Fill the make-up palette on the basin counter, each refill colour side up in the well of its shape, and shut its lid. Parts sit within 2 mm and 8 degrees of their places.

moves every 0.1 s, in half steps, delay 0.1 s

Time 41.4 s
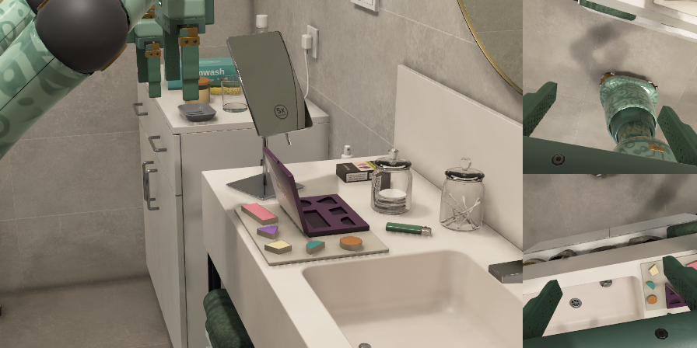C520 R472572535499600500471500596110e454538468 L448593628501600500529499404110e390558667

hold
B501499503
B504497511
R500500500 L500500500 B509493523
B513490534
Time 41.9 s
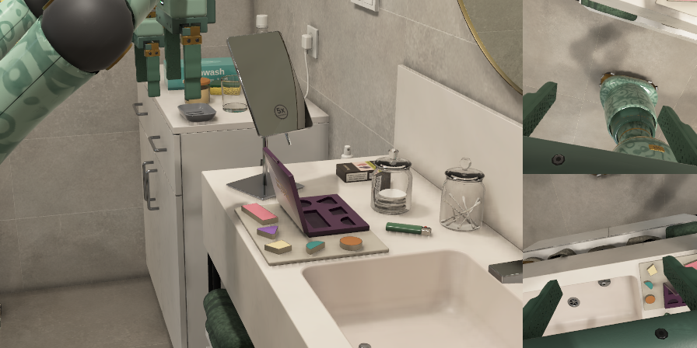C520 R474572537499600500468500595110e458538471 L447593630501600500532499405110e388558667

B517487544
B520485552
B523483559
B524482564
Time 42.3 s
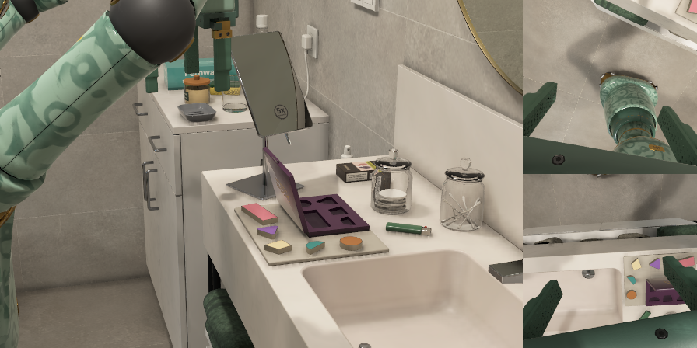C520 R482572551499600499455500589110e476538483 L442593639501600500545499411110e378558667

B525481566
B526481566
B525481563
B523483558
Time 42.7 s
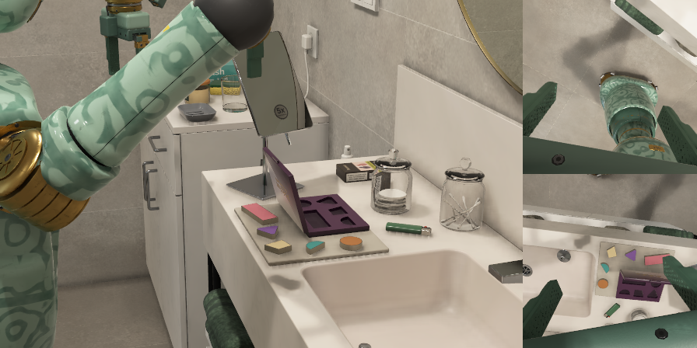C520 R490572570499600499439500579110e496538502 L434593649501600500561499421110e366558664

B520485552
B517487544
L497498499 B513490535
B509493524
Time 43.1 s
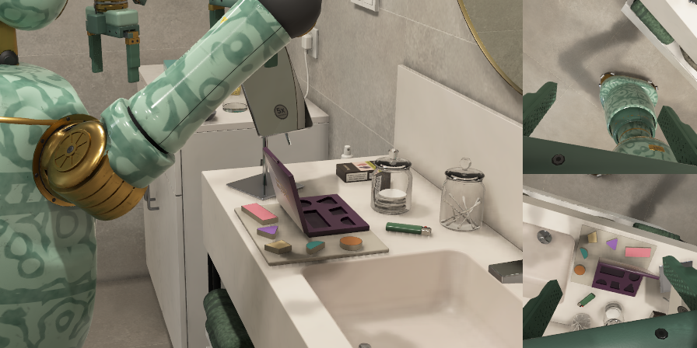C520 R493572585500600499429500570110e508538518 L427593655501600500571499430110e357558661

B504497512
hold
hold
hold
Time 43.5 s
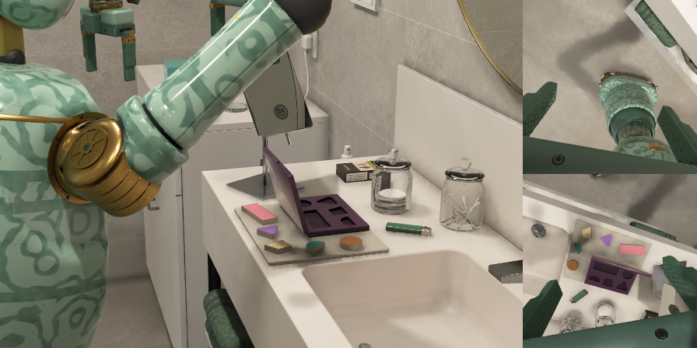C520 R493572587500600499427500569110e510538520 L426593656501600500573499431110e356558661

hold
hold
hold
R512514496494502505460
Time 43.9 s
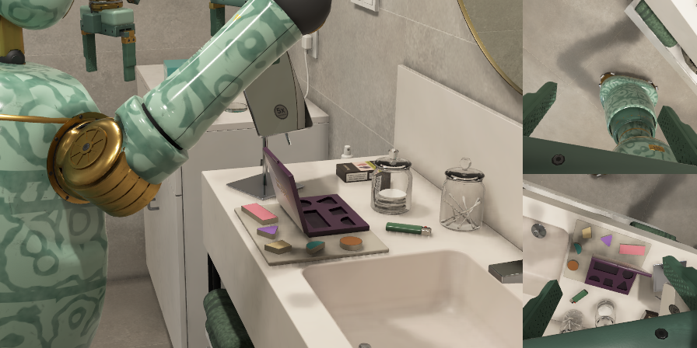C520 R493572587500600499428500569110e510538520 L426593656501600500572499431110e356558661

R528530493488504512460
R545552491486508516460
R555566490487514513478
R561578488487518513500
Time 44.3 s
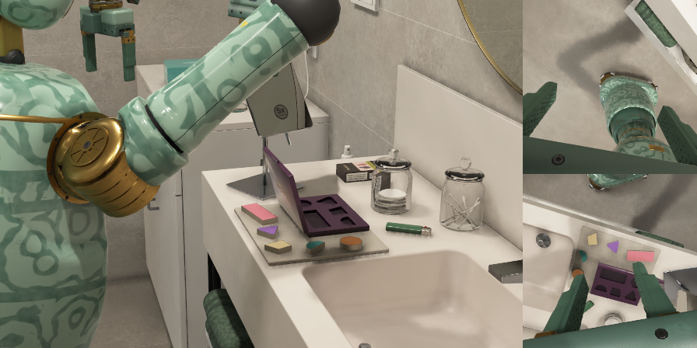C520 R501582585490599490432500573048e514544520 L426593656501600500572499431110e356558661

R561584488488520512500
R561588488490522512500
R561588488492524511500
R559588489494526510500
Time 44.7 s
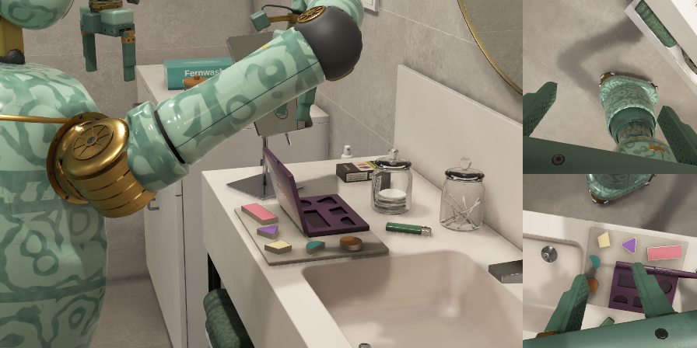C520 R514600583479597485444500583048e522555519 L426593656501600500572499431110e356558661

R559590489495526509500
R557590489495526509500
R555590490497524508500
R551592490496524506500
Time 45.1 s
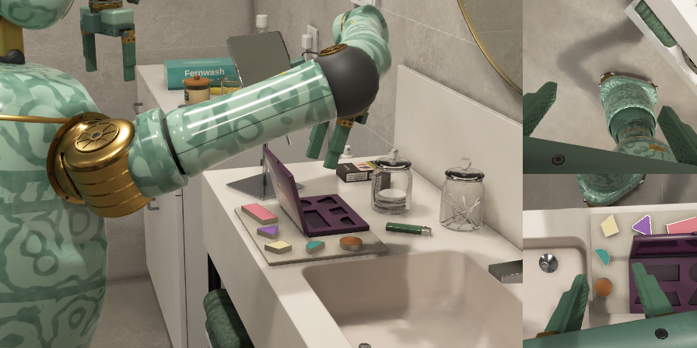C520 R526619580469594487460500592048e527567517 L426593656501600500572499431110e356558661

R547592490498522505500
R538584492499520503500
R530572494499516503500
R518554496
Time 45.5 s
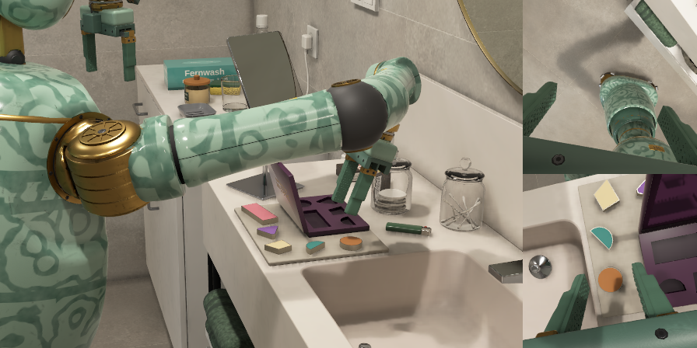C520 R535637579464593490474500597048e529577517 L426593656501600500572499431110e356558661

R508538498501504502500
R502520499
hold
hold
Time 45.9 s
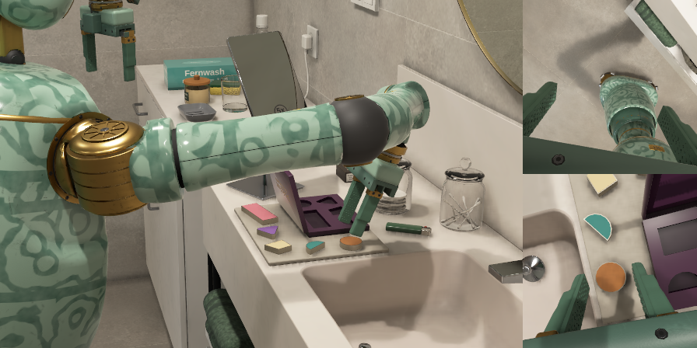C520 R536642578463593491476500597048e529580517 L426593656501600500572499431110e356558661

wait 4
R499498498
hold
hold
hold
R499514498
R498528496499500498500
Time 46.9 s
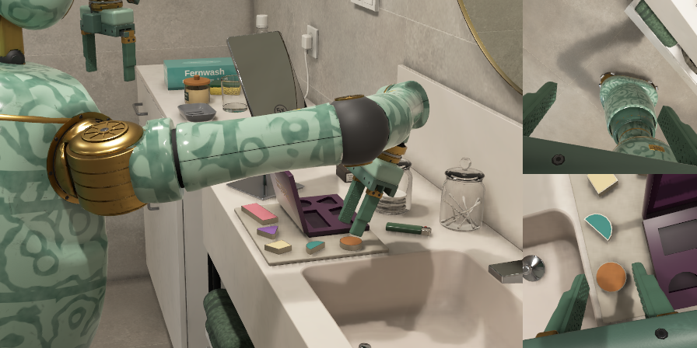C520 R536642578463593491476500597048e529581517 L426593656501600500572499431110e356558661

R498528496
R499518498498500501500
hold
hold
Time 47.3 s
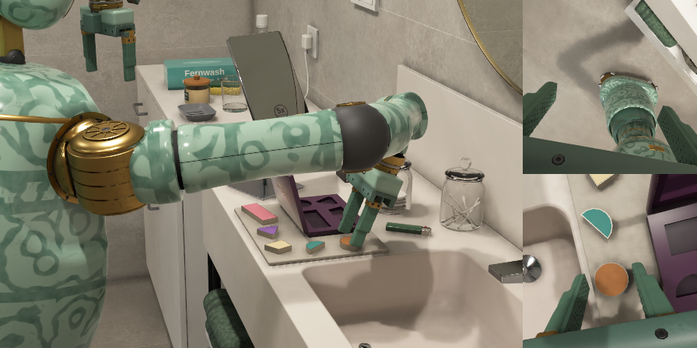C520 R536648578463592490476501597048e530583517 L426593656501600500572499431110e356558661

hold
R500500500499500498486
hold
hold
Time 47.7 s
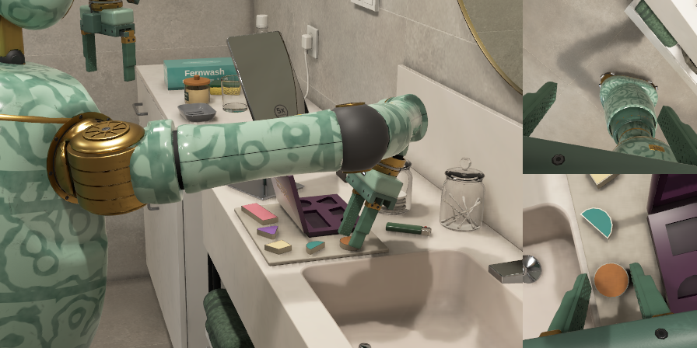C520 R536648578464593489476502597037e529583517 L426593656501600500572499431110e356558661

hold
R497496499
R497488499502500499496
R496476502
R488472521
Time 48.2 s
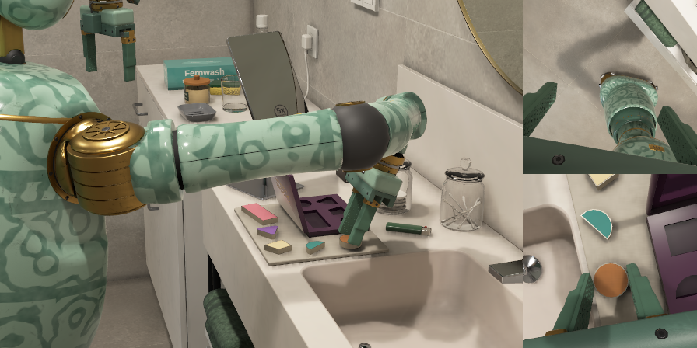C520 R535646578464593490476501597037e529582517 L426593656501600500572499431110e356558661

R478472546
R468478570
R461484584
R459490588
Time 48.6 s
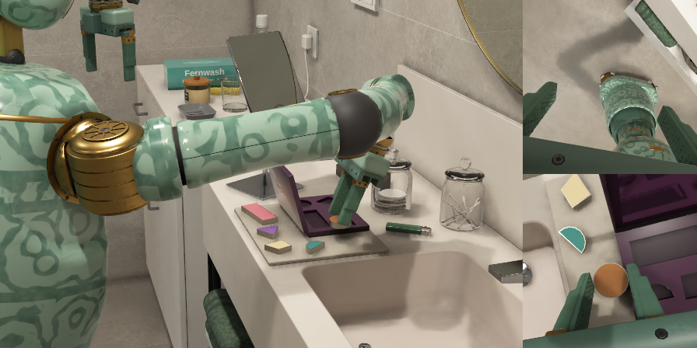C520 R530641591464593490476501597037e527580529 L426593656501600500573499431110e356558661

R458494590501500502500
R458498590
R459502588
R465504578
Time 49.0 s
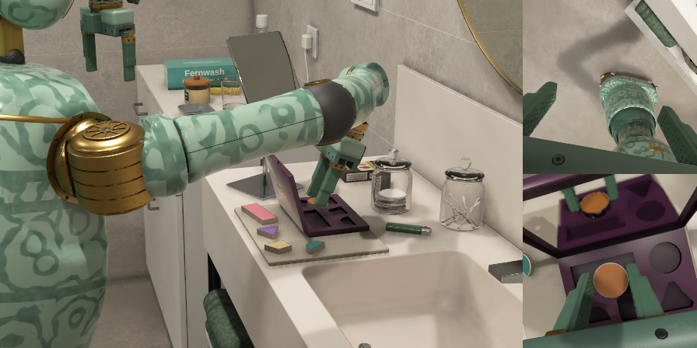C520 R521641610463592489475501597037e519582547 L426593656501600500572499431110e356558661

R469508564
R479512544
R487514529
R494510514
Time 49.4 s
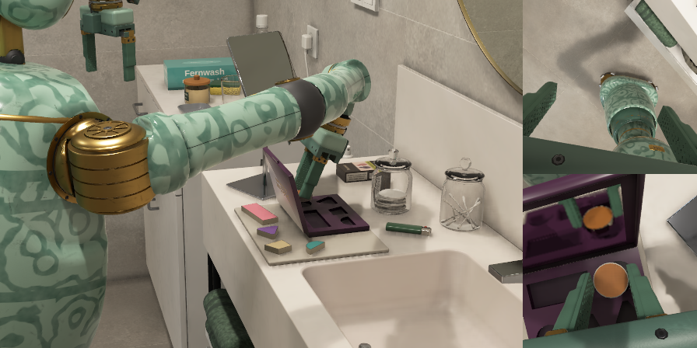C520 R517643620464593490475501597037e510585559 L426593656501600500572499431110e356558661

hold
hold
hold
R502502499
R502506499
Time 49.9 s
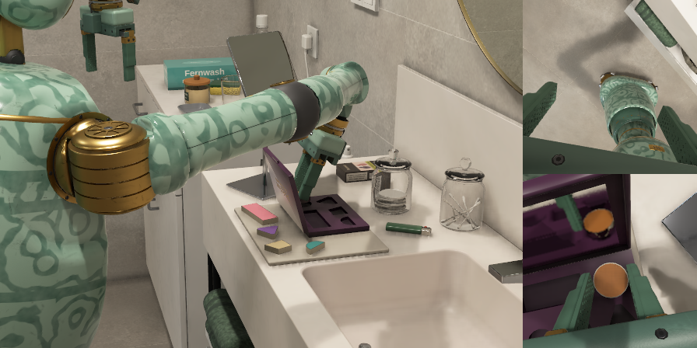C520 R516644621464593490476501597037e509585560 L426593656501600500572499431110e356558661

R502510499
R502510499
R500510500502502499500
R499510498
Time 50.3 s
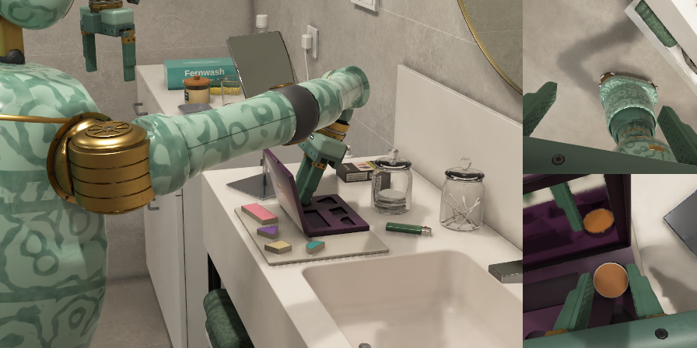C520 R517646621464593490476501597037e510587560 L426593656501600500572499431110e356558661

R499506498
hold
hold
R500500500500500500510
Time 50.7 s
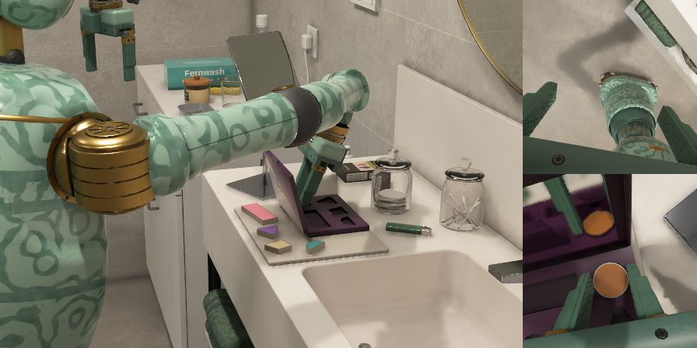C520 R517647621464593491476500597037e510587559 L426593656501600500572499431110e356558661

R500500500500500500506
hold
hold
R499492498
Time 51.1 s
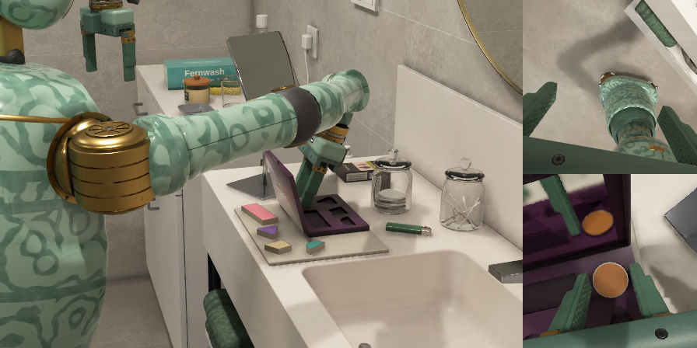C520 R517647621464593491476500597043e510587559 L426593656501600500572499431110e356558661

R499480498
R512476488499502503500
R532480466499506503500
R552484443501520502500
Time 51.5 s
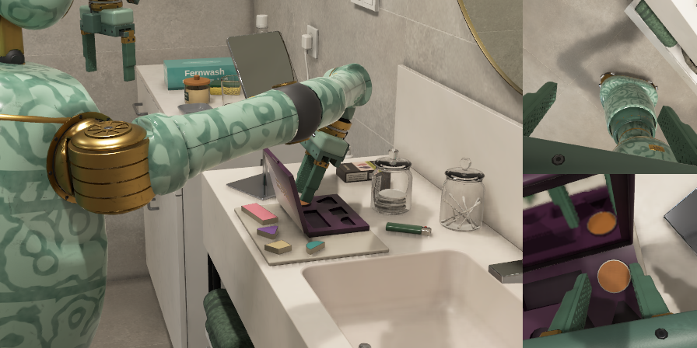C520 R520644618463592491478501598043e512585557 L426593656501600500572499431110e356558661

R559484421500542500500
R550484413500560500500
R534486416501572502500
R517488427501580502500
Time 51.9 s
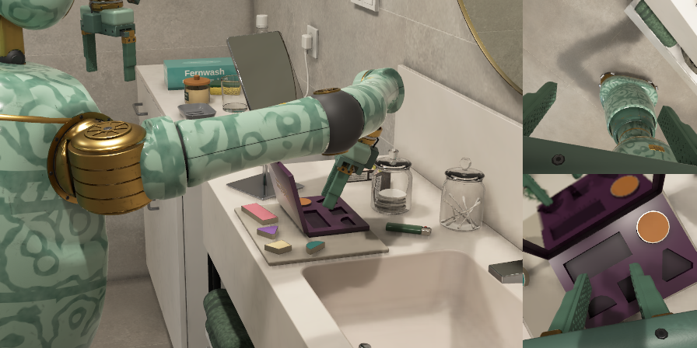C520 R530641602462592506517500599043e527583530 L426593656501600500572499431110e356558661

R504490436499582503500
R497492444499582503500
R492496448501582502500
R486496453501580502500
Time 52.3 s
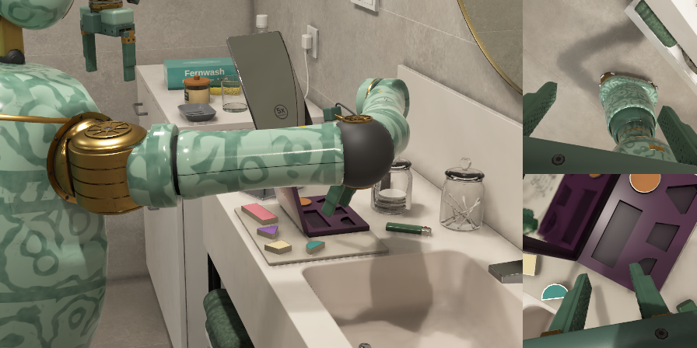C520 R530639590472592527569500572043e530586504 L426593656501600500572499431110e356558661

R481496458501580502500
R479498461499582503500
R477500467501582502500
R474500470501582502500
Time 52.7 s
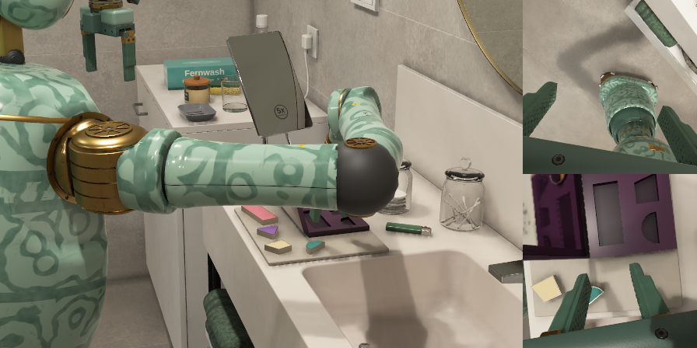C520 R526639582492592538597500522043e528588488 L426593656501600500572499431110e356558661

R471500474501582502500
R469502478501582502500
R467502483501582502500e503492519
R465504488501582502500
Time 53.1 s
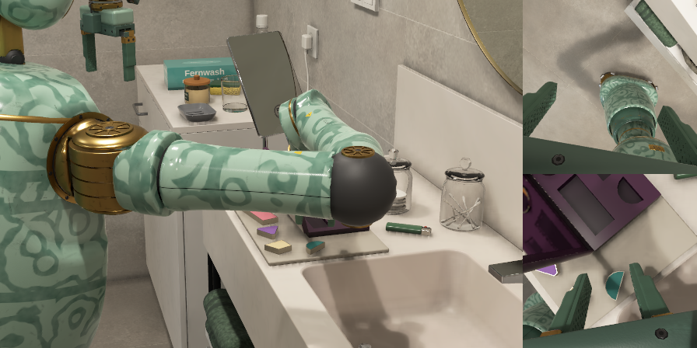C520 R520639577514592537594500465043e528588486 L426593656501600500573499431110e356558661

R462506496500582500500
R458508505500582500500
R455510518500580500500
R456514533500570500500
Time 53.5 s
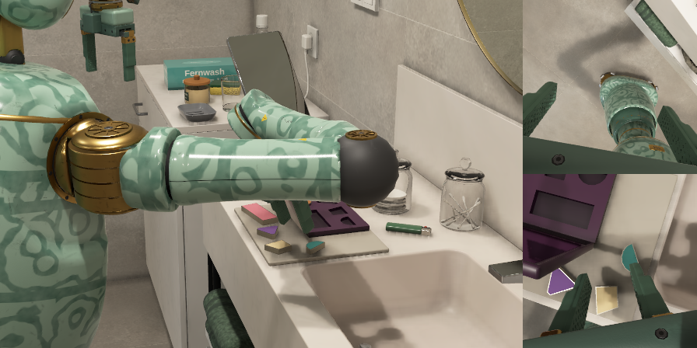C520 R511641578533591524559500419043e530586503 L426593656501600500572499431110e356558661

R459516547500554500500
R465514551501534502500
R477510543501516502500
R487506529500506500500
